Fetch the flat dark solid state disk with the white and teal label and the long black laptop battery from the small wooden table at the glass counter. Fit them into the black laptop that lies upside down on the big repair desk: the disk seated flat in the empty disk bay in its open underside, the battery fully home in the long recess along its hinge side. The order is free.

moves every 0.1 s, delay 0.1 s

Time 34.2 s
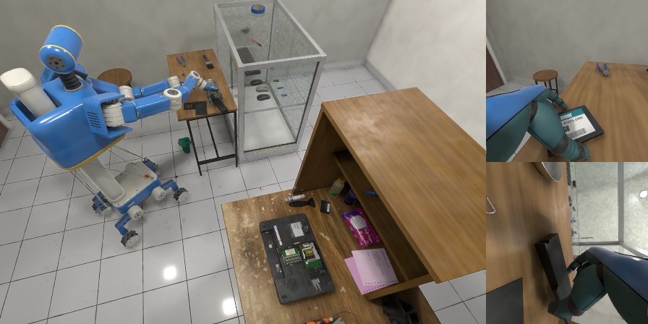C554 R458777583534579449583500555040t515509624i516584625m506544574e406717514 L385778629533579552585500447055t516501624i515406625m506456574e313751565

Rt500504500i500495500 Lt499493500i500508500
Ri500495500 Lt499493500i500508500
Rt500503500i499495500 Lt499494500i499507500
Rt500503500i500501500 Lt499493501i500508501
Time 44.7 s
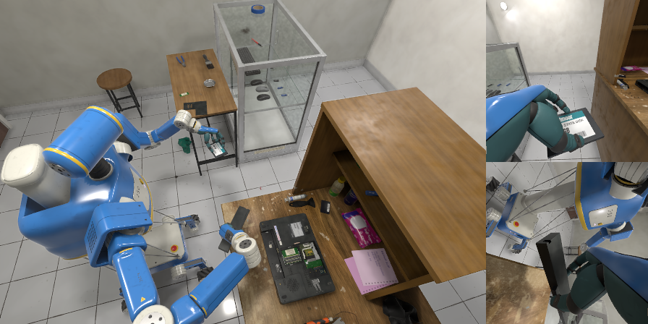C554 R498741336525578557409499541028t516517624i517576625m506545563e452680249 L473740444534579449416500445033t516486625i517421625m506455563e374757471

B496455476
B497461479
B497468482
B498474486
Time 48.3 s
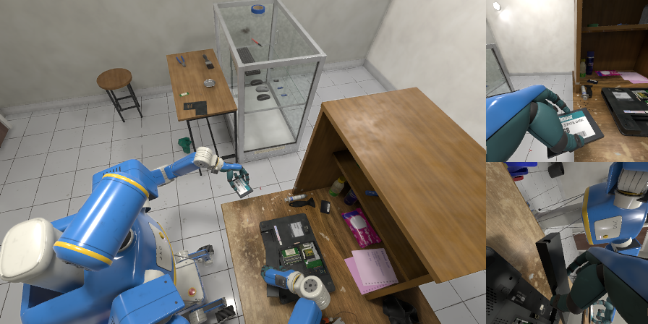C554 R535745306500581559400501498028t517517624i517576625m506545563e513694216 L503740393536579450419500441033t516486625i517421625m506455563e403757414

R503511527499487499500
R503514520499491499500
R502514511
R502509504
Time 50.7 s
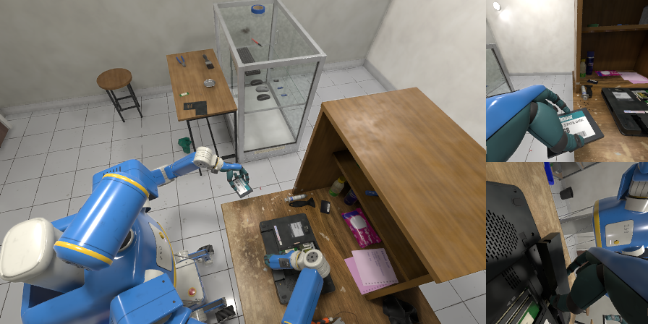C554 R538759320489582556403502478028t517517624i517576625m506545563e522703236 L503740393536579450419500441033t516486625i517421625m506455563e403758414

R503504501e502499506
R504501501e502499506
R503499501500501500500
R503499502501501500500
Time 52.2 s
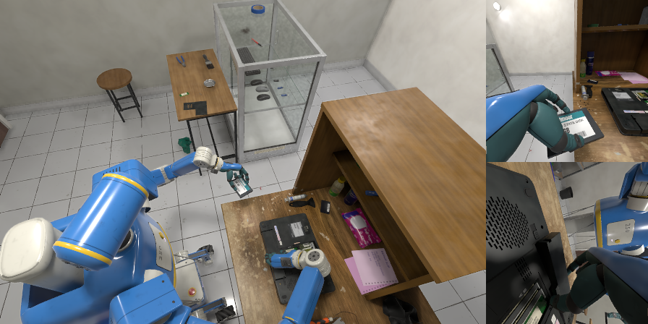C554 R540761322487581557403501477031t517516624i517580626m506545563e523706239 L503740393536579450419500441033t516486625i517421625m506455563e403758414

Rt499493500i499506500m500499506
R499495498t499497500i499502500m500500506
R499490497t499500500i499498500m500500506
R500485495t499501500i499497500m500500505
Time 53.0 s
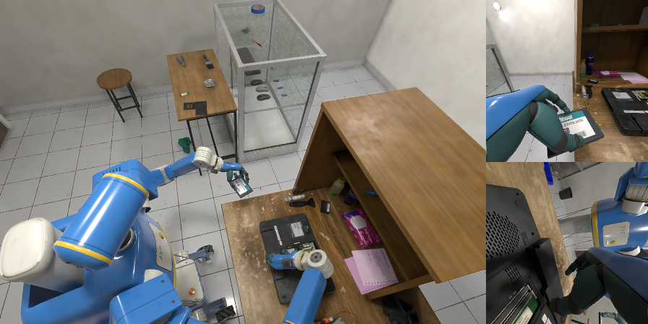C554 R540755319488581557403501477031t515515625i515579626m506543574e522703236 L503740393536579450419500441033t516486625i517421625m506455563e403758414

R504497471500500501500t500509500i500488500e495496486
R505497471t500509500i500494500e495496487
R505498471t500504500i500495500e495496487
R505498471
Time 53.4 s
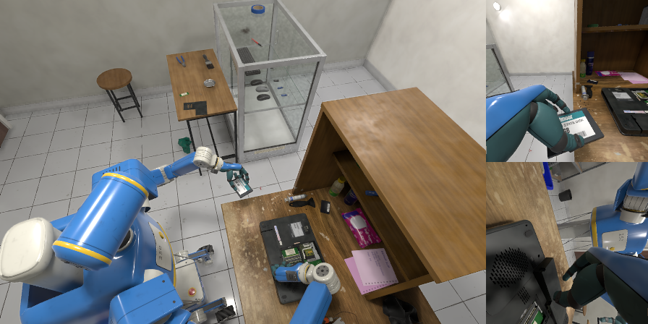C554 R543754307487581558403500478012t515527625i515565626m506543574e520700229 L503740393536579450419500441033t516486625i517421625m506455563e402757414

R504498473t500506498i501491498
R503497478t500502500i500499500
R502500483
R501503491
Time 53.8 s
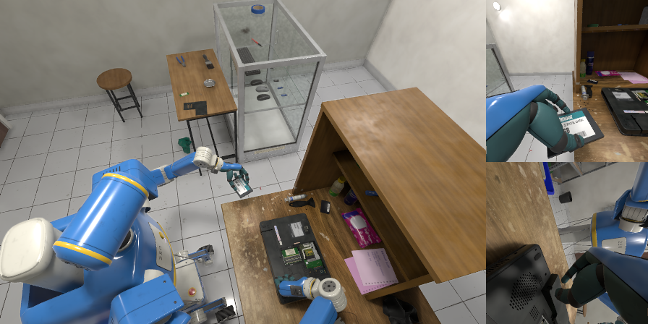C554 R545754296487581558403500478004t515532624i516559625m506543574e517699223 L503740393536579450419500441033t516486625i517421625m506455563e403757414

R500507497
R499507502
R499505504
R498502505
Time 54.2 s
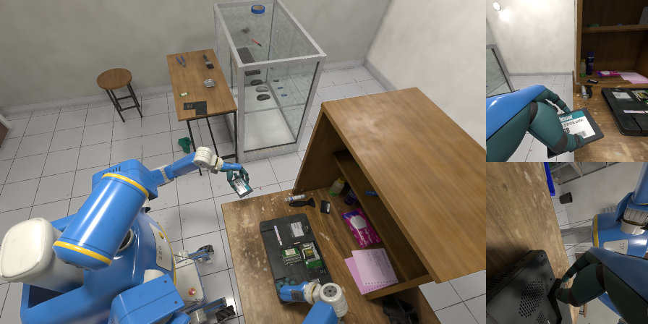C554 R546757294487581558403500478007t515531625i515562626m506543574e517700223 L503740393536579450419500441033t516486625i517421625m506455563e403757414

R498502505
R498502506
R498502506
R498503506i500501500
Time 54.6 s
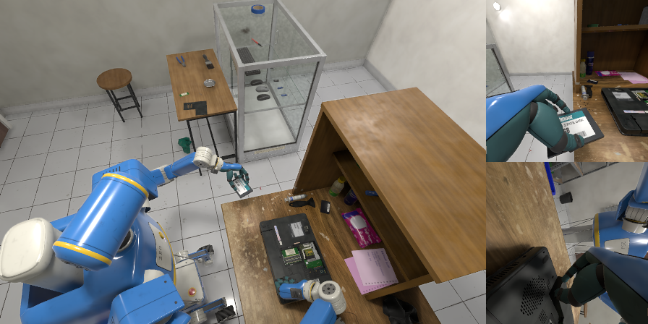C554 R545758296487581557403500477007t515531625i516562626m506543574e517701224 L503740393536579450419500441033t516486625i517421625m506455563e403757414

R499504507
R499506508i499502500
R499508509
R499509509i499502500
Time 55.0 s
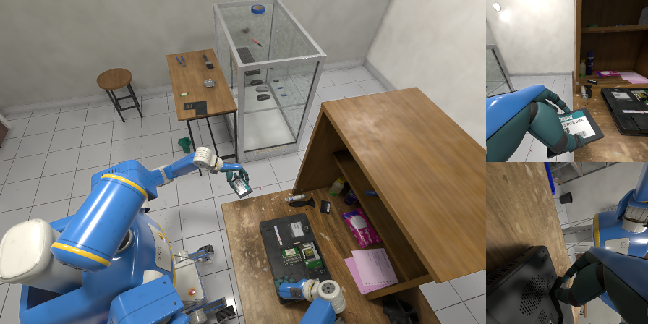C554 R545758296487581557403500477006t515531625i516561625m506543574e518702225 L503740392537579450419501441033t516486625i517421625m506455563e403757414

R499505506
R498504502e502499503
R498504501
R499503501500500500500
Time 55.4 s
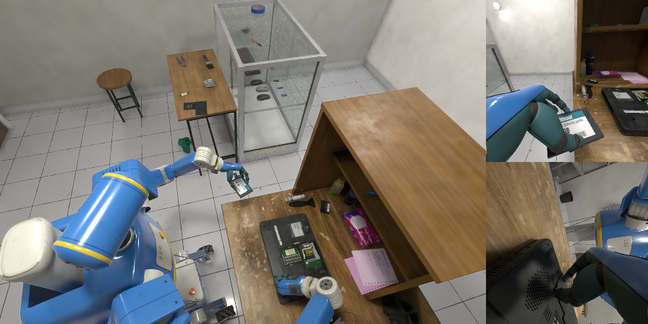C554 R545762300487581558403500477007t515531625i515562625m506543574e518703226 L503740393536579450419500441033t516486625i517421625m506455563e403757414

Rt499501500
Ri499502501
hold
Rt500500499
R499504501
R499506501499500501500
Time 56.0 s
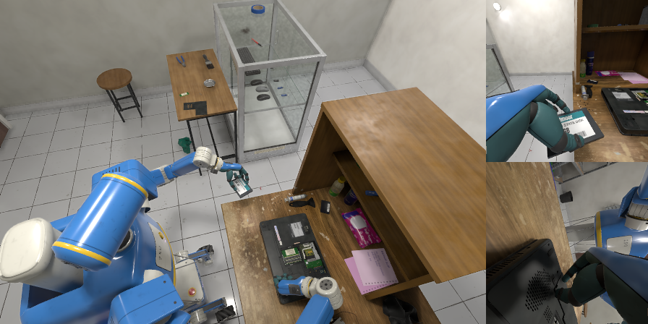C554 R545762300487581558403500477006t515531624i515562625m506543574e519703227 L503740393537579450419500441033t516486625i517421625m506455563e403758414

R499509501
R499511501498500501500t500500501
R499513501498500501500
R499516501498500501500
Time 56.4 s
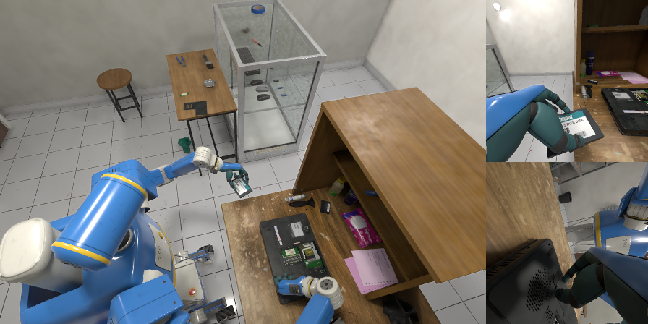C554 R545762300485581557403498477006t514531624i515561625m506543574e519703228 L503740393537579450419501441033t516486625i517421625m506455563e403758414

R499516501498500501500
Rt502499500i499504502
Rt503499500
R499516501t504499500i499505502
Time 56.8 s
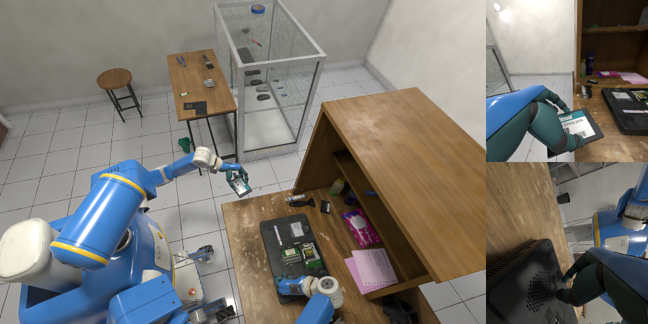C554 R545762300484581557403496477005t513531624i515561625m506543574e519704229 L502740393537579450419501441033t516486625i517421625m506455563e403758414

hold
Rt504496500i499510501
R499512502t504495500i499512501
R499507501i499512501
R499498501t505494501i499513502
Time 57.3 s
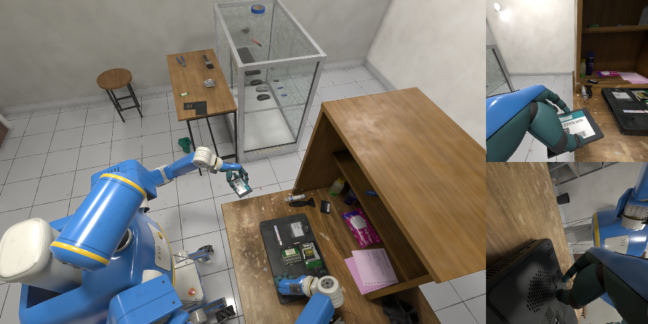C554 R545762300484581556403496477006t514531623i515562624m506543574e520704229 L503740393537579450419500441033t516486625i517421625m506455563e403758414

R498490502t505494502i499512502
R497485506t505494502i500505501
R495485512t500499500i500495499
R494490523t497502500i500493499e506497513
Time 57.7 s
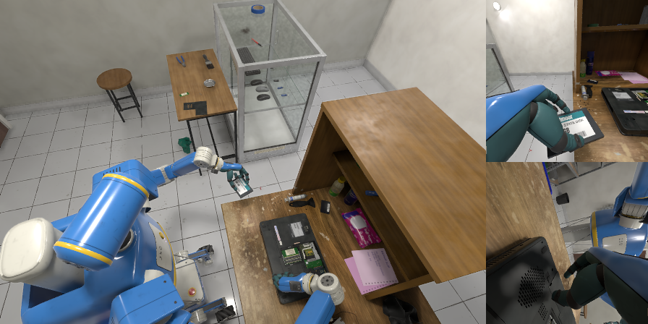C554 R545759302484582555403496477019t518524625i515574627m506543574e519703228 L503740393536579450419500441033t516486625i517421625m506455563e403758414

R493495533i500494499e508501520
R493498536t498502500e508503522
R492500534e506504520
R494501526
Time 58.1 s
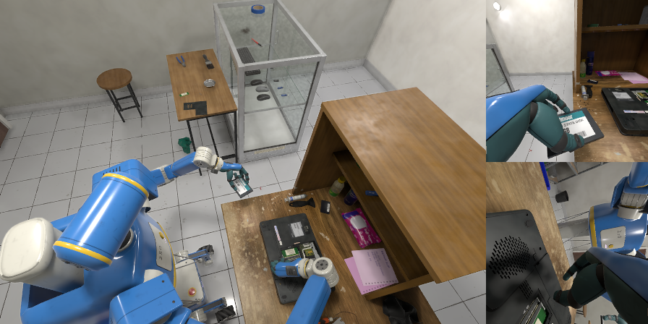C554 R542757314484582555403496477013t515527625i515567625m506543574e522703235 L503740393536579450419500441033t516486625i517421625m506455563e403757414

R496502517i500499500
R497506508
R498509502
R499510500
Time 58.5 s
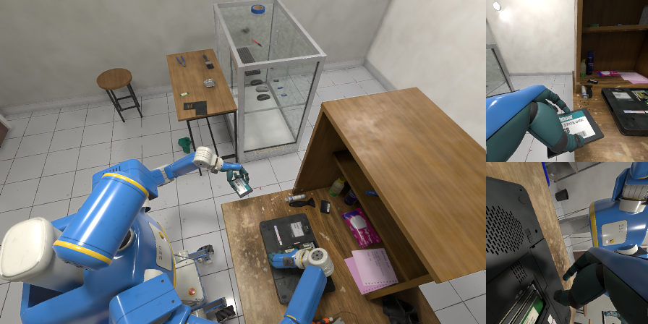C554 R540759321484582555403496477012t515527625i515567625m506543574e523704240 L503740393536579450419500441033t516486625i517421625m506455563e403757414

R500510499
R499510499
R499512499
R499515499
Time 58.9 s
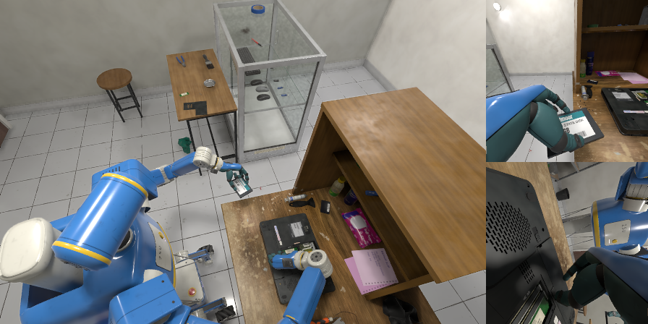C554 R540762321484581556403497477012t513528624i515566625m506543574e523706241 L503740393537579450419500441033t516486625i517421625m506455563e403757414

R499518499t504499500
R500519500
Rt506499500
R500518500t507499501
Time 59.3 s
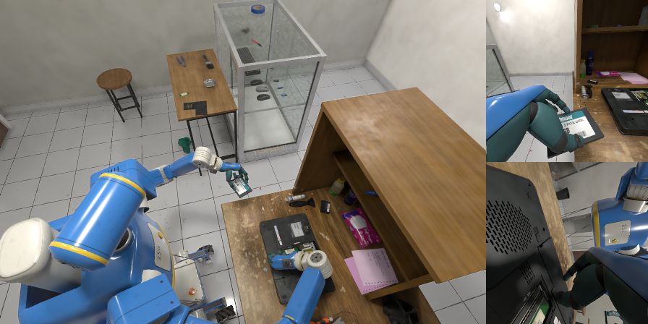C554 R540762321484581557403497477012t511528624i515566625m506543574e523707241 L502740393537579450419501441033t516486625i517421625m506455563e403757414

Rt506500500i501500500
Rt505505499i501495499m500500499
R499516499t505503500i501497500
R499512499t504496501i500503501m500501500
R500504499t504488501i500511501m500500501e500496499 L504500498
R499493500t504485501i500514501e500491497 L507500495
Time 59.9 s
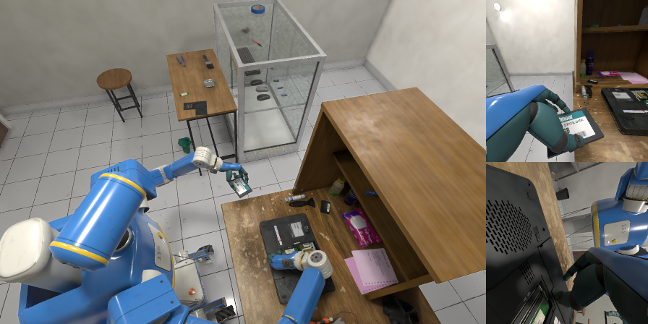C554 R540762321484581557403496477011t511528623i515566625m506543573e523707241 L502740393537579450419500441033t516486625i517421625m506455563e403757414

R499481497498502499500t504484501i500516501e500487493 L512500488500502500500
R498470493498504500500t502492500i501508500e499484489 L518500481501503500500
R497470485496507500500t500498500i500502500 L525500474501504500500
R497478476493511500500i500499500 L533502467501505501500
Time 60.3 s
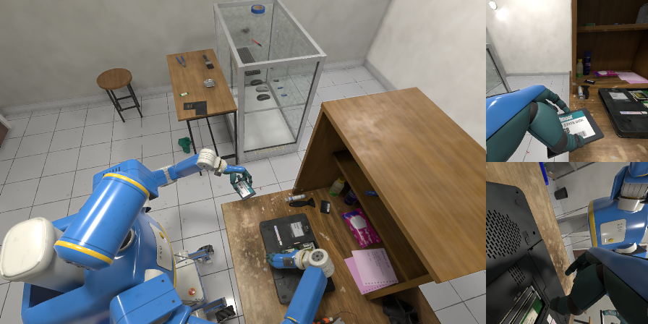C554 R540756320485582555402496480035t515512624i515582626m506543574e523703238 L508741389535579450418500443033t516486625i517421625m506455563e408758414

R499485470491513501500t500501500 L539503462501505501500
R499488468490515501500 L542503460502505501500
R498488468490515501500 L542503460502506500500
R498488469490515501500e486481475 L541503460501506500500
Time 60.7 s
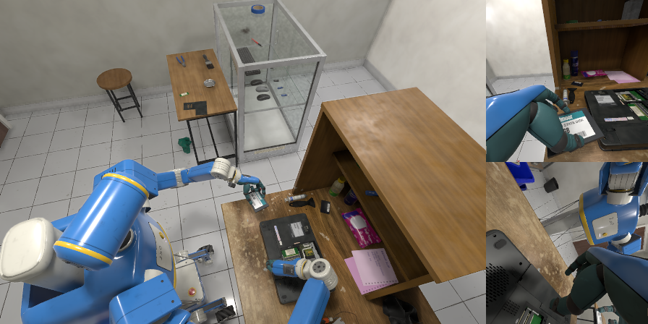C554 R541749309494588546400494498034t515513624i515581626m506543574e519696227 L524743375530580449414500449033t516486625i517421625m506455563e426756410

R498489469490515501500 L540503461501506500500
R498488469490515501500 L541503461501506500500
R498489469490515501500 L541504461501505500500
R498489471490515500500 L541504461501505500500
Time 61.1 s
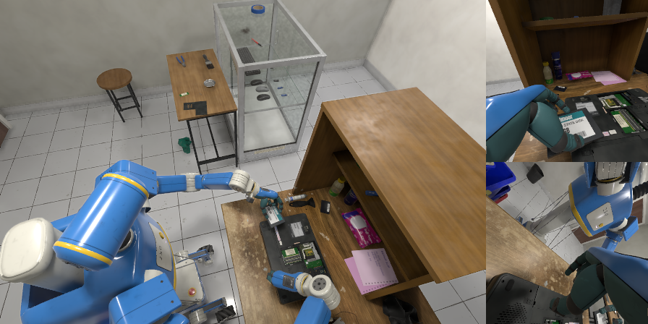C554 R541745295502594533402495521034t515513624i515581626m506543574e513689216 L541745358525582448410500457033t516486625i517421625m506455563e443752401

R498489473490514500500 L541503461501506500500
R498490477492511501500 L541503462501506500500e536472482
R499492483494508501500 L541503461501506500500e536464486
R499495489496505500500 L540503463501505500500e536457487
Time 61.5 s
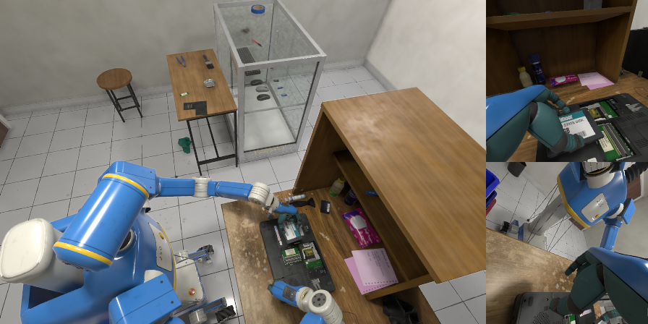C554 R541741283507598520408499540034t515513624i515581626m506543574e507683209 L559747342519583447406499465033t516486625i517421625m506455563e458744392

R499497495498503500500 L536502467501504500500e531461482
R498498498 L530502474500503500500e525470477
R498498499 L523506480500503500500e517482474
L516512487500502500500
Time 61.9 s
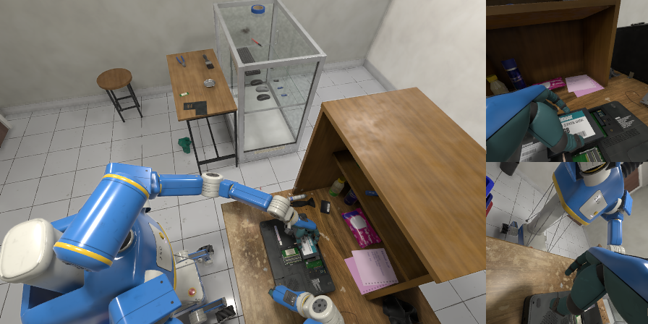C554 R541740279508598516411500545034t515513624i515581626m506543574e505682207 L574749328515584448404499471033t516486625i517421625m506455563e471728385

L510515493
L504513498
L501508501
L499504501
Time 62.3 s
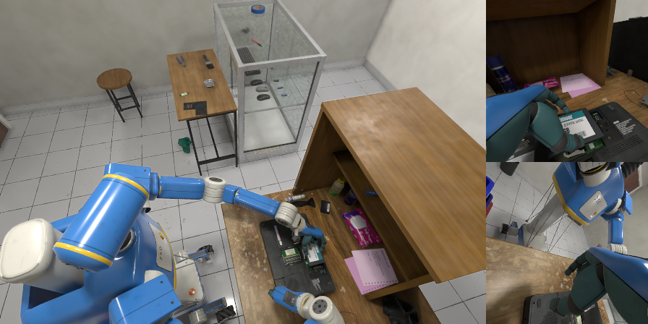C554 R541740279508598516411500545034t515513624i515581626m506543574e505682207 L580755324513584448404499473033t516486625i517421625m506455563e474727378

hold
hold
hold
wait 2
L498501501
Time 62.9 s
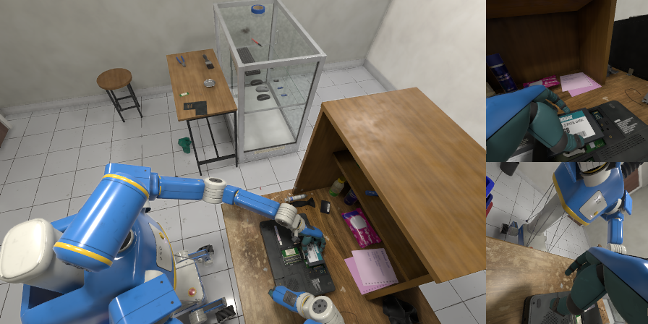C554 R541740279508598516411500545034t515513624i515581626m506543574e505682207 L580756324514584448404499473033t516486625i517421625m506455563e473727378

L497505501
L497508500
L497508500
L498505499
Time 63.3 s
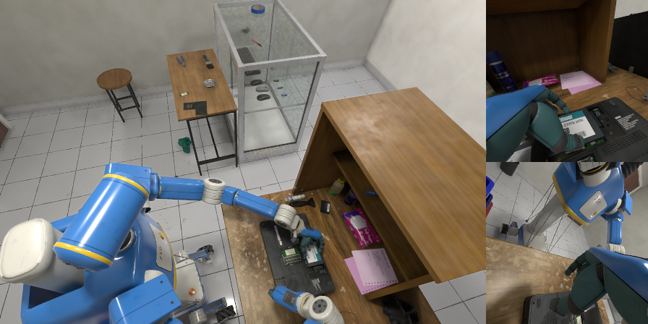C554 R541740279508598516411500545034t515513624i515581626m506543574e505682207 L579759324514584448404499473033t516486625i517421625m506455563e473729378

L498503499
L499501497
L500501496
L500502496498500500500
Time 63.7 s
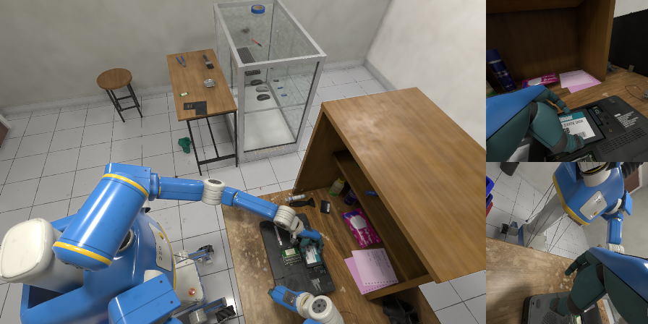C554 R541740279508598516411500545034t515513624i515581626m506543574e505682207 L579760323514584448404499473033t515487625i517422625m506455563e473729377

L499504498497500499500
L499504499496500499500
L499505499496500499500
hold
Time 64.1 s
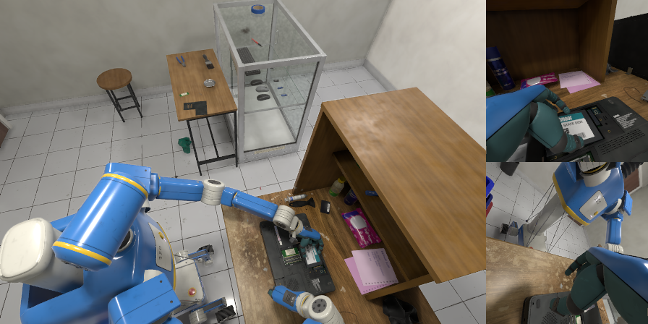C554 R541740279508598516411500545034t515513624i515581626m506543574e505682207 L579761323515582444404499473033t514487625i517422625m506455563e472730377

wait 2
L500502499t503468493i502530492
L500501499t502482497i500516497m500501505
L499499500t500498500i498500500m500502508
L499498500t500503500i498494500m500500506
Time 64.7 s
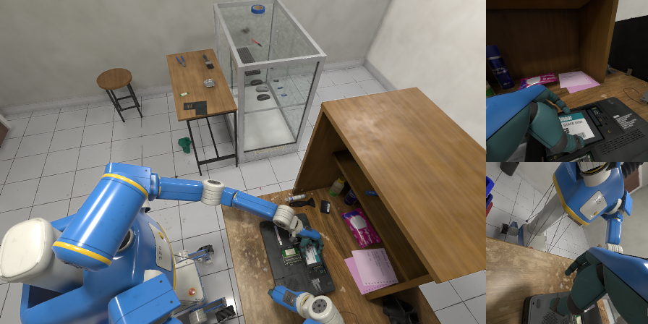C554 R541740279508598516411500545034t515513624i515581626m506543574e505682207 L579761323515581443404499473033t515487625i517422625m506456566e472731377

Lt500504500i498493500m500500506
L499497501i499493500m500500505
L499494501t500503500
L498491502t500502499i501500500
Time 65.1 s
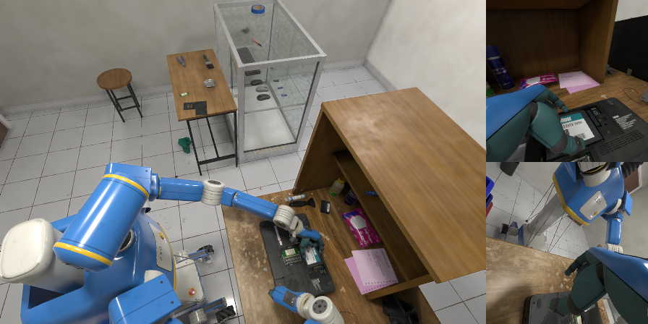C554 R541740279508598516411500545034t515513624i515581626m506543574e505682207 L579761323515581443404499473039t515490625i515415625m506457574e472731377

L497491506t500500499i500501500
L496492511500501500500t500494500i500506500
L495495517501502500500t500488500i500512500
L494497522501502499500t500497500i500505500
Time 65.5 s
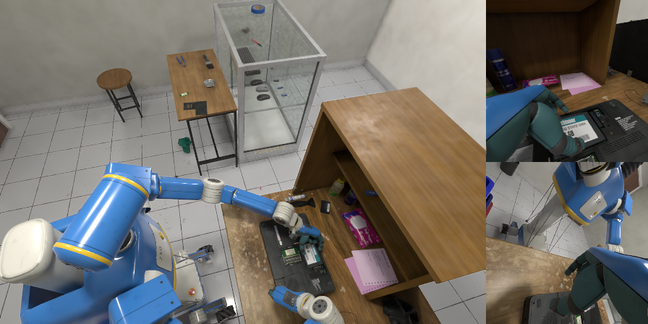C554 R541740279508598516411500545034t515513624i515581626m506543574e505682207 L579758326514581443403499474035t515488624i515419625m506457575e471731379

L493499524501502499500t501491499i501508499m500500498
L493500524500502500500t500498500i500504500m500500499
L494500520500502500500t500497500
L495501515i500501500m500500501
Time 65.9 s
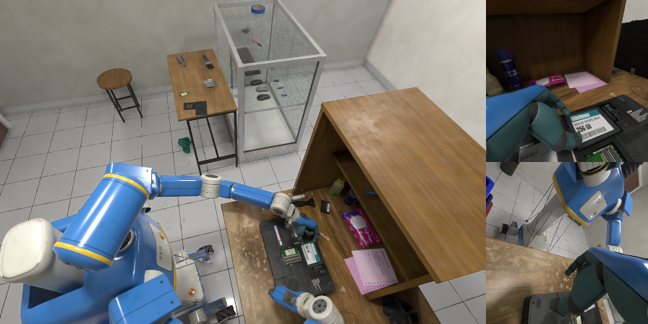C554 R541740279508598516411500545034t515513624i515581626m506543574e505682207 L576758336513582444403500477024t516480624i516427625m506457573e468732386

L496504509t501485497i502515496m500500499
L498507503t502472492i503527491m500500497
L499506498t499502501i499498501m500500501
L500503495t499511503i498486504
